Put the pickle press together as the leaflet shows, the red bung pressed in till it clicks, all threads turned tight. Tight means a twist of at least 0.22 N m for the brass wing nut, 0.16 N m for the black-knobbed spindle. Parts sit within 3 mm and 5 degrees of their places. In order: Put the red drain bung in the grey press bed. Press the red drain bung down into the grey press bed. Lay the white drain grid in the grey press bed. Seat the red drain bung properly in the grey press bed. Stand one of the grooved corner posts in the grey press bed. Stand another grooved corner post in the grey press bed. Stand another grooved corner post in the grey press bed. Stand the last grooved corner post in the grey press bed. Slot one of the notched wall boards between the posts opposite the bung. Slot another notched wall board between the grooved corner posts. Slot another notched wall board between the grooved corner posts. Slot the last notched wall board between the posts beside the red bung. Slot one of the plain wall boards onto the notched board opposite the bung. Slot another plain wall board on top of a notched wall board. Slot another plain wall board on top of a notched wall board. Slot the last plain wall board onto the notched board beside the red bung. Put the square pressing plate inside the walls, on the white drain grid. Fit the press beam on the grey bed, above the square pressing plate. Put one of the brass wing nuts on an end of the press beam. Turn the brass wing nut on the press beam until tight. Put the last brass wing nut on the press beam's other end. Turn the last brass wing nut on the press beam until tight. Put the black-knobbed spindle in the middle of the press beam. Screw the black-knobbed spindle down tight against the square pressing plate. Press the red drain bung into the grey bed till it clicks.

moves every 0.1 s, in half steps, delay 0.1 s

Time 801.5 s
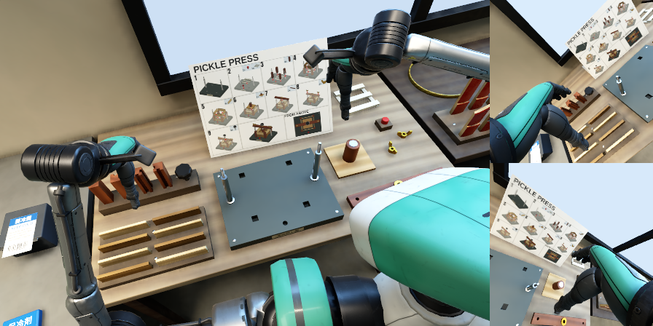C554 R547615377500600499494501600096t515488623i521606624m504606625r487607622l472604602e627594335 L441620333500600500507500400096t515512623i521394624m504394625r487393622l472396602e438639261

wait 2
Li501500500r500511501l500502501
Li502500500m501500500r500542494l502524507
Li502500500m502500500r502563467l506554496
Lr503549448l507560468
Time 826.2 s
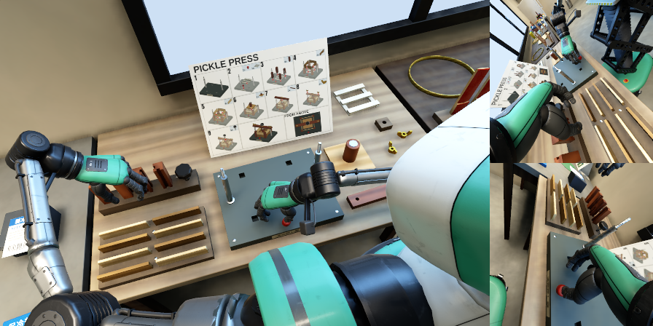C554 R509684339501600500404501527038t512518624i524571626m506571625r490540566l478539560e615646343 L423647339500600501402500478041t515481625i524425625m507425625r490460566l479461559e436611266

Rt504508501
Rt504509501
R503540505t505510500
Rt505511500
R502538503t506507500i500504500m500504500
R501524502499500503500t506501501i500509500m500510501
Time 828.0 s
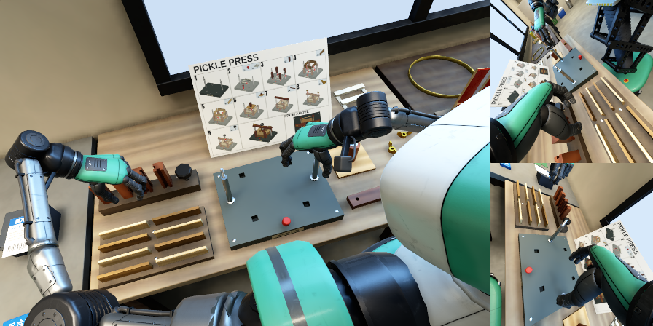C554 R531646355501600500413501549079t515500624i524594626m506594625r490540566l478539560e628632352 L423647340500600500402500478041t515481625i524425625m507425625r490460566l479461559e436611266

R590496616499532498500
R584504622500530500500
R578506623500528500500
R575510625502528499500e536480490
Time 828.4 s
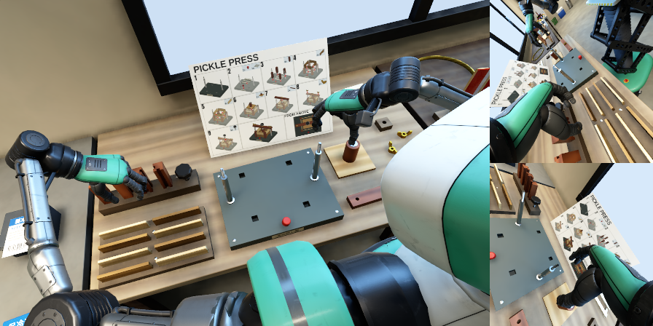C554 R550644379501600499426501567079t515500624i524594626m506594625r490540566l478539560e644629348 L423647340500600500402500478041t515481625i524425625m507425625r490460566l479461559e436611266

R572514625502526499500
R570516626503526501500
R569518627501526502500
R567518628503526501500
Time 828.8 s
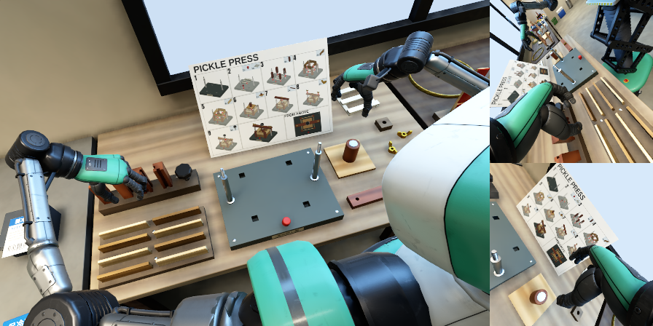C554 R565646405501600499440501580079t515500624i524594626m506594625r490540566l478539560e649626347 L423647340500600500402500478041t515481625i524425625m507425625r490460566l479461559e436611266

R567518628502526499500
R566520626502526499500
R564526623503526501500
R556550606503522501500
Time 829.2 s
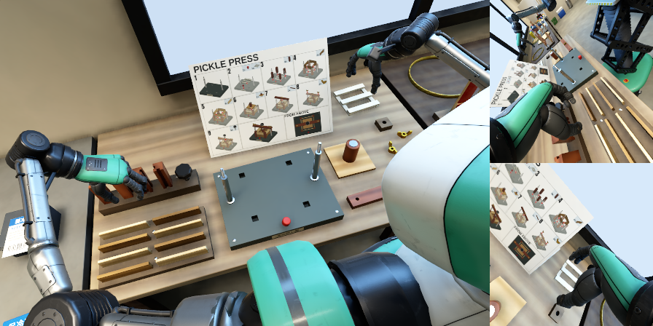C554 R580650431501600499455501590079t515500624i524594626m506594625r490540566l478539560e645624350 L423647340500600500402500478041t515481625i524425625m507425625r490460566l479461559e436611266

R546576587503518498500
R531598561503512498500
R517608539502508499500
R507610519502504499500
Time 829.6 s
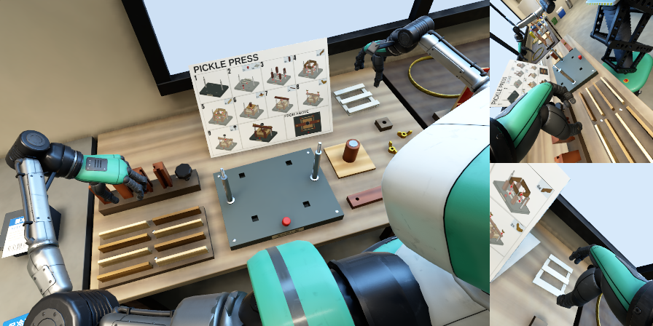C554 R590664450501600500468501595079t515500624i524594626m506594625r490540566l478539560e637625353 L423647340500600500402500478041t515481625i524425625m507425625r490460566l479461559e436611266

R500602507
R497582499
R497556499
R497528499
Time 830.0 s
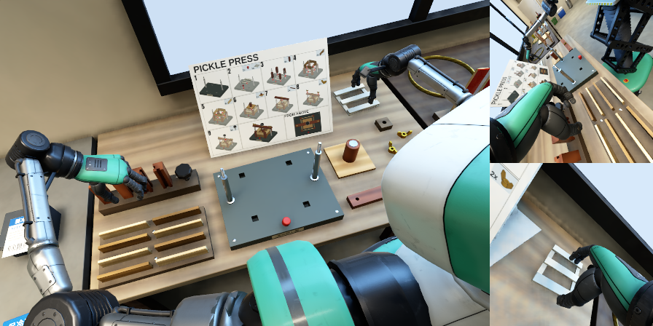C554 R591684452501600500469501595079t515500624i524594626m506594625r490540566l478539560e631630352 L423647340500600500402500478041t515481625i524425625m507425625r490460566l479461559e436611266

hold
R499500498
hold
hold
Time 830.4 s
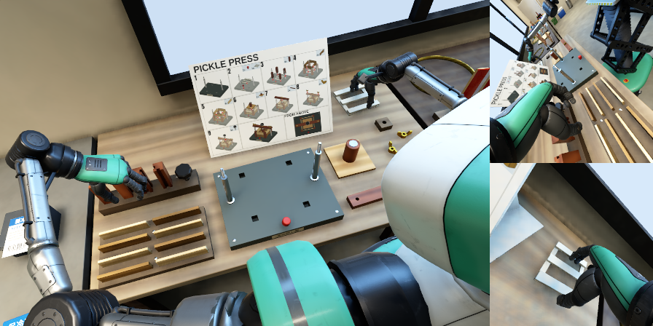C554 R591688452501600500469500595079t515500624i524594626m506594625r490540566l478539560e630631352 L423647340500600500402500478041t515481625i524425625m507425625r490460566l479461559e436611266

hold
R501512502
R501526502
R498528501
R500522500
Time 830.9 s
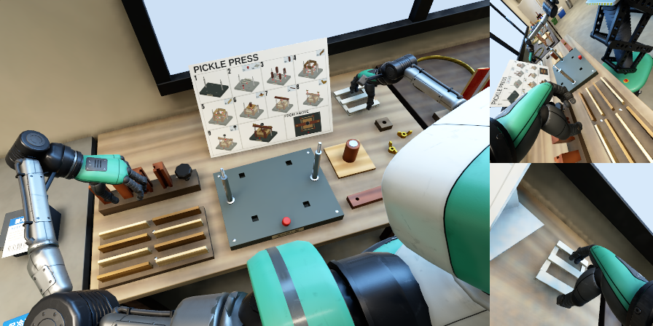C554 R591691452501600500469500595079t515500624i524594626m506594625r490540566l478539560e629632352 L423647340500600500402500478041t515481625i524425625m507425625r490460566l479461559e436611266

R502512499
R499504498501502502500
R500500500
R500500500500500500500
